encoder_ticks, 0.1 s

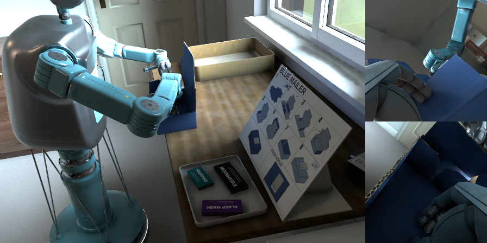R joints 73 26 -84 104 69 -52 -10, 431 20 767, 1 0 -100, 10 99 0, 18, tips 15 30 124, 21 64 125, 4 63 125. L joints 19 58 -26 100 148 -58 -99, 424 189 845, 13 -76 -63, -11 62 -78, 54, tips 15 -12 124, 21 -81 125, 4 -81 125. Torso joints 217. Base. Camera 415 -1221 1457, 3 86 -50, 99 -10 -10
2882,2349,1089,3229,2832,1454,1937,18,15,30,124,21,64,125,4,63,125,2267,2704,1752,3187,3734,1393,918,54,15,-12,124,21,-81,125,4,-81,125,217,0,0,2048

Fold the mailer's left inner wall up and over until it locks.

2867,2350,1080,3220,2825,1467,1929,18,19,30,125,20,64,125,4,63,125,2285,2659,1747,3182,3696,1391,943,54,15,-11,124,22,-82,126,4,-81,125,217,0,0,2048
